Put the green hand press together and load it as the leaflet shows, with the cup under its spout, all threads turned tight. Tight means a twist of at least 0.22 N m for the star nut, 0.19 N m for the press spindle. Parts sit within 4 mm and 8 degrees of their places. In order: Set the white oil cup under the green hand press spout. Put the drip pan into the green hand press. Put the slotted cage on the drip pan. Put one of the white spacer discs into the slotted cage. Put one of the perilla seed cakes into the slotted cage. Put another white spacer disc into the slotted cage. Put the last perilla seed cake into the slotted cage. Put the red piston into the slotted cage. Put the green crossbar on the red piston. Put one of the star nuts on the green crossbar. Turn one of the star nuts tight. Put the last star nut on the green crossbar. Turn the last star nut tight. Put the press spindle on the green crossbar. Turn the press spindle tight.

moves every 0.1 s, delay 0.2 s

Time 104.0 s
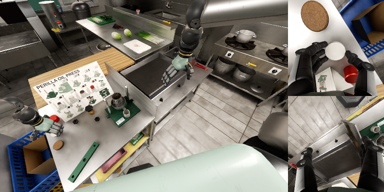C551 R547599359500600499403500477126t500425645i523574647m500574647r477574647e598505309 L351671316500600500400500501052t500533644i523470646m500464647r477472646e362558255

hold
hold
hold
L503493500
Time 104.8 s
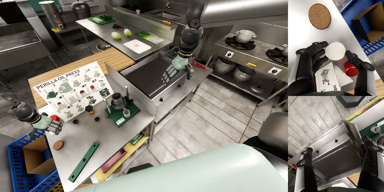C551 R547599359500600499403500477126t500425645i523574647m500574647r477574647e599505309 L355663318500600500400500503052t500533644i523470646m500464647r477472646e362553255

L543459521500511500500e509481518
L545460523500511500500
L543463521500510499500
L536469517499509499500
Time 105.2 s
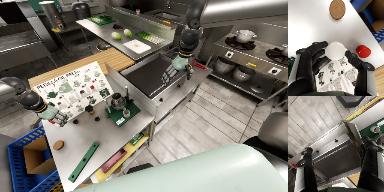C551 R547600359500600499403500477126t500425645i523574647m500574647r477574647e598505309 L372647327499600500402499519052t500533644i523470646m500464647r477472646e364546260

L529476513499507500500
L532474515500508500500e515485521
L538471518500509500500e520476524
L545467522500511499500e526473528
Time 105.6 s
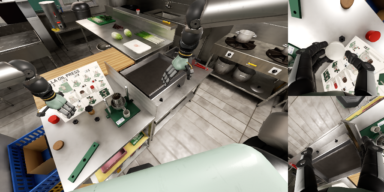C551 R547600359500600499403500477126t500425645i523574647m500574647r477574647e598505309 L387634334500600500405500532052t500533644i523470646m500464647r477472646e369539267

L549468523500512499500e531474530
L552470525500512500500e536475531
L553473526500512500500e539480532
L552479525500512500500e540488531
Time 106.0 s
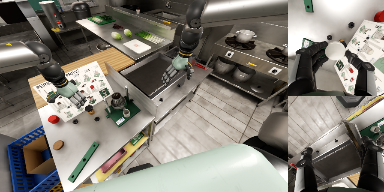C551 R547599359500600499403500477126t500425645i523574647m500574647r477574647e598505309 L408620344500600500412500548052t500533644i523470646m500464647r477472646e382527279

L550484524500511499500e541492529
L542490520500509499500
L532496515501507500500
L531502514501507500500
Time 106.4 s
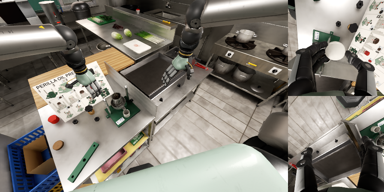C551 R547599359500600499403500477126t500425645i523574647m500574647r477574647e598505309 L430613355500600499421500562052t500533644i523470646m500464647r477472646e398522291

L535506516501507500500
L539517518500508500500
L538528517500508499500
L526531511501505499500
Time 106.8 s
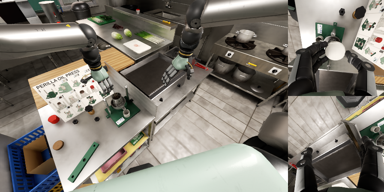C551 R547599359500600499403500477126t500425645i523574647m500574647r477574647e598505309 L445617363500600500429500570052t500533644i523470646m500464647r477472646e413526299

L511528505501502500500
L502520500
L499511498
L498504497
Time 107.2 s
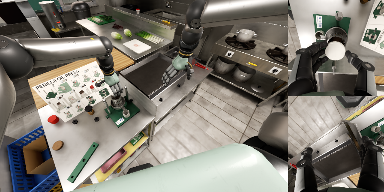C551 R547599359500600499403500477126t500425645i523574647m500574647r477574647e598505308 L453629366500600500432500574052t500533644i523470646m500464647r477472646e420534303

hold
hold
L500499499
hold
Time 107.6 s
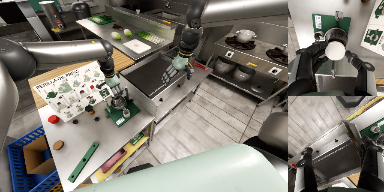C551 R547599359500600499403500477126t500425645i523574647m500574647r477574647e598505309 L453631366500600500432500573052t500533644i523470646m500464647r477472646e420535304

L499503499
L499507499
L499510499
L499510499
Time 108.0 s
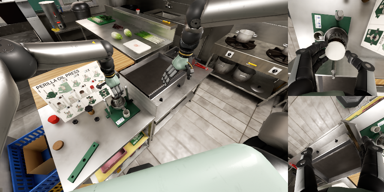C551 R547599359500600499403500477126t500425645i523574647m500574647r477574647e598505309 L453632367500600500432500573052t500533644i523470646m500464647r477472646e420536304

L499508499
L499505499
hold
hold
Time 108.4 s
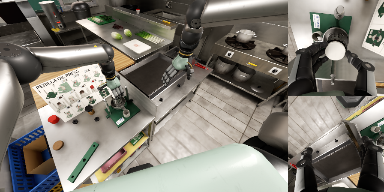C551 R547599359500600499403500477126t500425645i523574647m500574647r477574647e598505308 L453636367500600500432500573052t500533644i523470646m500464647r477472646e421538305

L499501498
hold
Lt500493499m500509499
Lt500498500i500501500m500503500
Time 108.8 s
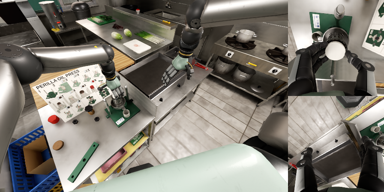C551 R547599359500600499403500477126t500425645i523574647m500574647r477574647e598505309 L453636367500600500432500573052t500533645i523470646m500464647r477472646e421538305

Lt500501500i500499500m500499500r500499500
hold
Li500498500m500499500r500498500
Lt500501500i500498500m500499500r500498500
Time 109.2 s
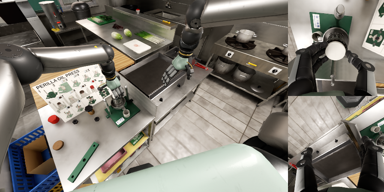C551 R547599359500600499403500477126t500425645i523574647m500574647r477574647e598505309 L453636367500600500432500573055t500535645i523470646m500462647r477472646e421539305

L499499498t500503500i500495501m500497500r500495501
L499495498t500507500i500490501m500494500r500489501
L499490498i500489501m500495500r500487501
L499487498t500504500i500494500m500497500r500492500
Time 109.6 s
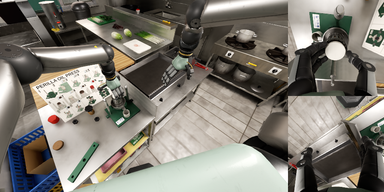C551 R547599359500600499403500477126t500425645i523574647m500574647r477574647e598505308 L453636367500600500432500573059t500537645i523466647m500460647r477468646e421538304

L500489498i500498500m500501500r500497500
L500493498i500501500
Lm500503500
hold
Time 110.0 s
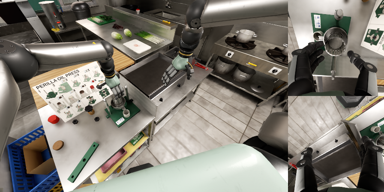C551 R547599359500600499403500477126t500425645i523574647m500574647r477574647e598505309 L453632367500600500432500573065t500541645i523460647m500458647r477460647e420536304

hold
hold
hold
L498500497
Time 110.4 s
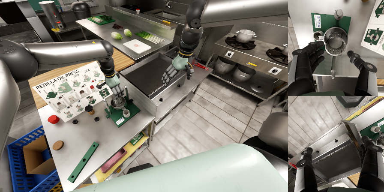C551 R547599359500600499403500477126t500425645i523574647m500574647r477574647e598505308 L453631367500600500432500573063t500541645i523460647m500460647r477460647e420536304

hold
hold
hold
L498494498
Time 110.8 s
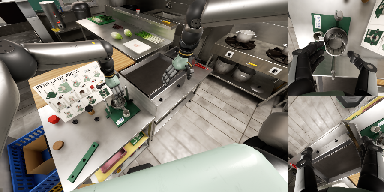C551 R547599359500600499403500477126t500425645i523574647m500574647r477574647e598505309 L452632367500600500432500573063t500541645i523460647m500460647r477460647e420536304

L496487496500499500500t500502500i500498500m500499500r500499500
L487480489500497500500t500505500i500496500m500496500r500496500e488485493
L477478481500495500500
L466482472500494500500i500497500
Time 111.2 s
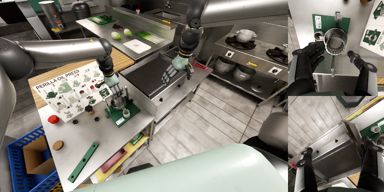C551 R547599359500600499403500477126t500425645i523574647m500574647r477574647e598505308 L450627365500600500431500572065t500542645i523459647m500459647r477459647e416532302

L461489468500493500500
L467495473500493500500
L475498479499495500500
L474502478499495500500
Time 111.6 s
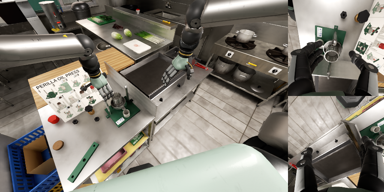C551 R547599359500600499403500477126t500425645i523574647m500574647r477574647e598505309 L436622354500600501424499565071t500545645i523457647m500456647r477457647e399527293

L468505473500493500500
L460510467500491500500e466503473
L456515463500491500500
L454520461500490500500
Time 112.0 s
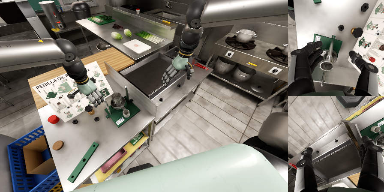C551 R547600359500600499403500477126t500425645i523574647m500574647r477574647e598505308 L421624342500600500418500557071t500545645i523457647m500456647r477456647e385528283

L455523463499490500500
L457526464499490500500
L460527466500491500500
L465525470500492500500e481512471
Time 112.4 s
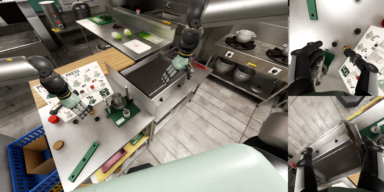C551 R547599359500600499403500477126t500425645i523574647m500574647r477574647e599505309 L402635327500600500410500544071t500545645i523457647m500456647r477456647e370535268

L471521475500493501500
L476519479500494501500
L476519479500494500500e488521478
L471524475500493500500e487524473
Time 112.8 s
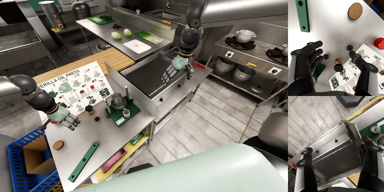C551 R547599359500600499403500477126t500425645i523574647m500574647r477574647e598505309 L388645316500600500406500533071t500545645i523457647m500456647r477456647e363540256

L464530469500491500500e488524469
L464530469500491500500e491521471
Re497502502 L466529471500492501500e494518474
L474523477500494501500e497514481
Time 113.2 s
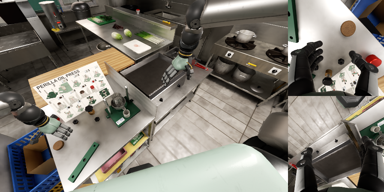C551 R547600359500600499403500477126t500425645i523574647m500574647r477574647e599505309 L374658304501600500402501521071t500545645i523457647m500456647r477456647e357550242

L483517484500496500500e498510489
L491511491500497500500
L496507495
hold
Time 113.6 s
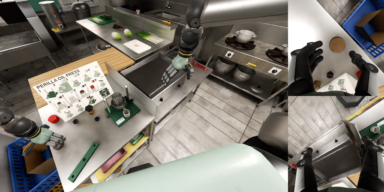C551 R547599359500600499403500477126t500425645i523574647m500574647r477574647e598505309 L365666297501600500401501514071t500545645i523457647m500456647r477456647e356554236

hold
hold
hold
hold
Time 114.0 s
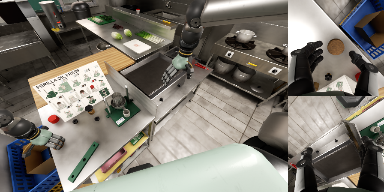C551 R547599359500600499403500477126t500425645i523574647m500574647r477574647e598505309 L364667297500600500401500514071t500545645i523457647m500456647r477456647e356555236

L502499501
L503499501
hold
hold
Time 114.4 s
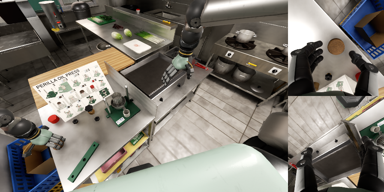C551 R547599359500600499403500477126t500425645i523574647m500574647r477574647e598505309 L364667297500600500401500514071t500545645i523457647m500456647r477456647e356555236

L501508499t500499500i500501500m500501500r500501500
L500516499501500500500i500500499m500500499
L500517499t500495500i500502500m500502500r500502500
L501512499t500498500i500501500m500501500
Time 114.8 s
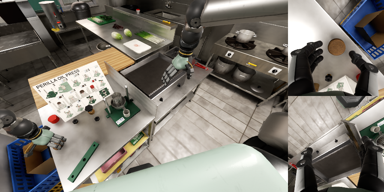C551 R547599359500600499403500477126t500425645i523574647m500574647r477574647e598505309 L364671297500600500401500514071t500545645i523457647m500457647r477457647e356556237

L501507499t500496500i500504500m500504500r500505500
L501504499t500494500i500507500m500507500r500507500
Lt500490500i500510500m500510500r500510500
Lt500499500i500501500m500501500r500501500
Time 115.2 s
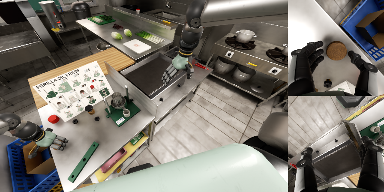C551 R547599359500600499403500477126t500425645i523574647m500574647r477574647e598505309 L364675297500600500401500514064t500542645i523460647m500460647r477461647e357558239

Lt500495500i500502500m500502500r500502500
Lt500501500i500502500r500502500
Li500505500m500501500r500505500
Li500505500r500505500
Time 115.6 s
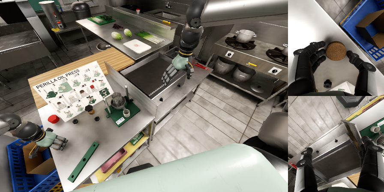C551 R547599359500600499403500477126t500425645i523574647m500574647r477574647e598505309 L364675297500600500401500514055t500537645i523465647m500464647r477465647e357558239

Lt500497500i500501500m500501500r500501500
Lt500493500i500501500m500503500r500501500
Lt500490498i500502499m500505499r500502499
Lt500490498i500503499m500506499r500503499
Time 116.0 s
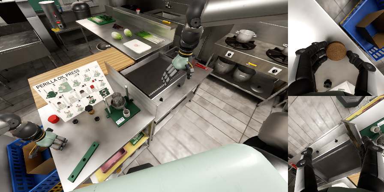C551 R547599359500600499403500477126t500425645i523574647m500574647r477574647e598505309 L364675297500600500401500514054t500536645i523468647m500464647r477468647e357558239

L501496499t500491498i500504499m500508499r500504499
L501492499i500504500m500510499
L501487499
L501483499t500493499m500510499r500502500
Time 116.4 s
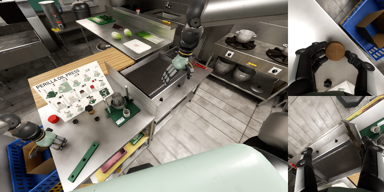C551 R547599359500600499403500477126t500425645i523574647m500574647r477574647e598505309 L364674297500600500401500514050t500532644i523470646m500464647r477472646e357557238

L501484500t500492499
L501486500
L500492499
hold
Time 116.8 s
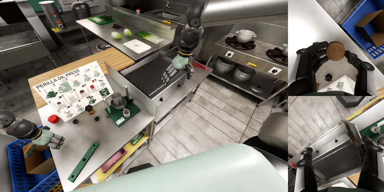C551 R547599359500600499403500477126t500425645i523574647m500574647r477574647e598505309 L365667297500600501401500514048t500531644i523471646m500466647r477473646e356555235

L501499499t500495499i500503499m500507499
Lt500496499i500502499m500506499
L502498500t500498500i500501500m500505500r500499501
L503493501
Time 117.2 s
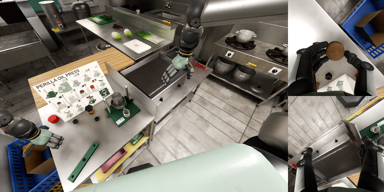C551 R547599359500600499403500477126t500425645i523574647m500574647r477574647e598505309 L364667297500600500401500514047t500531644i523472646m500466647r477473646e356555235

L506486504500501501500t500499500i500500501
L515477510500504500500m500504499r500499500
L525469518500506500500t500499500i500499500m500503499e502488517
L533462526500508500500r500499500e505483526
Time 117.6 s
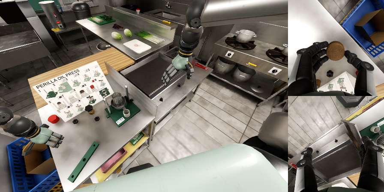C551 R547599359500600499403500477126t500425645i523574647m500574647r477574647e599505309 L368661300500600501401500516047t500532645i523472647m500467647r477472647e356554236

L538459530500509500500t500499500r500499500
L540460531499509500500t500499500
L538463529499509500500t500498500m500504500e513481537
L531469524500508500500e514477532
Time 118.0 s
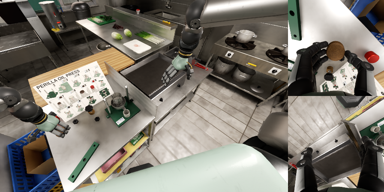C551 R547600359500600499403500477126t500425645i523574647m500574647r477574647e598505309 L383645312500600500404500529048t500532645i523471646m500467647r477471646e359547248

L525476518500506500500t500497499i500501500m500504499r500501500e513480526
L528475520500506500500t500496499m500505499e517477529
L533471525500508500500e522475533
L539468530500509500500m500504500e528471536
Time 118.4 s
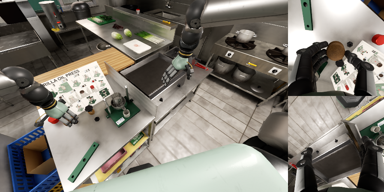C551 R547599359500600499403500477126t500425645i523574647m500574647r477574647e598505309 L396633322500600500408500539047t500532645i523471646m500467647r477471646e365537260

L543468533500510499500t500498500e534471538
L545470535500510499500e537477538
L546474536500510500500m500504499e541482538
L546479535500510500500t500499500i500499500m500503499r500499500e547481536
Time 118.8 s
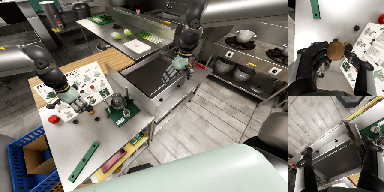C551 R547600359500600499403500477126t500425645i523574647m500574647r477574647e598505309 L414619336500600500415500552048t500532645i523472646m500467647r477472646e379525276

L545484534501510500500e548485533
L537490528501508500500e540494527
L528497521500506499500e531501521
L527502520500506499500t500497499i500501500m500504499r500501500
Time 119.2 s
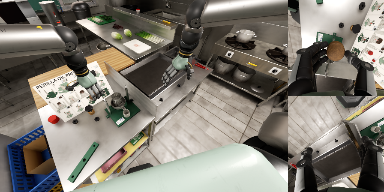C551 R547599359500600499403500477126t500425645i523574647m500574647r477574647e598505309 L433612350499600500423500564048t500533645i523471646m500467647r477471646e398519289

L530507523501506500500t500496499
L532517525501506500500
L532527523501506500500
L522531515501505500500m500504500
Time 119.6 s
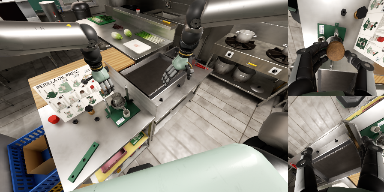C551 R547599359500600499403500477126t500425645i523574647m500574647r477574647e598505309 L447616361500600500429500571048t500532645i523472646m500467647r477472646e413523298

L510529507t500497500
L501520501t500498500
L498511498
Lr500499500
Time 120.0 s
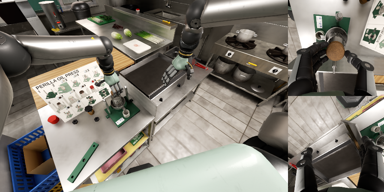C551 R547600359500600499403500477126t500425645i523574647m500574647r477574647e598505308 L453629366499600500433500574048t500532645i523472646m500467647r477472646e420531303

L500500498t500499500i500499500m500503500
hold
hold
Lm500503499
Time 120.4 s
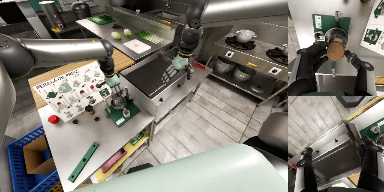C551 R547599359500600499403500477126t500425645i523574647m500574647r477574647e598505309 L453630366500600500432500574048t500532645i523471646m500467647r477471646e421532303

hold
L497499497t500498499m500504499
L497499497
L498499497t500497499i500501500
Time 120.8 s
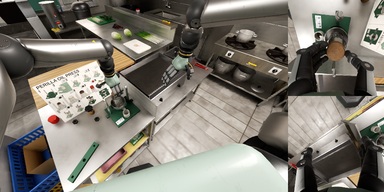C551 R547599359500600499403500477126t500425645i523574647m500574647r477574647e598505309 L452630366500600500432500574048t500533645i523471646m500467647r477471646e420532303

L499499498t500496499r500501500
Lt500494499i500502500m500505499r500502500
hold
L499500498t500495499
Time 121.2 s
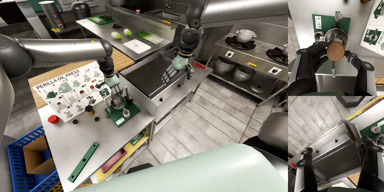C551 R547599359500600499403500477126t500425645i523574647m500574647r477574647e598505309 L452630366500600500432499574048t500532645i523472646m500467647r477472646e420532303

L499504498t500496500
L499508499t500498500m500504500r500499500
L499509499i500499500
L499508499t500499500m500503500
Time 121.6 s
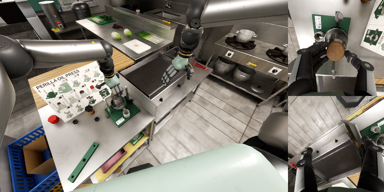C551 R547599359500600499403500477126t500425645i523574647m500574647r477574647e598505309 L452632366500600500432500574047t500532645i523472647m500467647r477473646e420533304

L499507498r500499500
L500505498r500499500
hold
Lr500499500
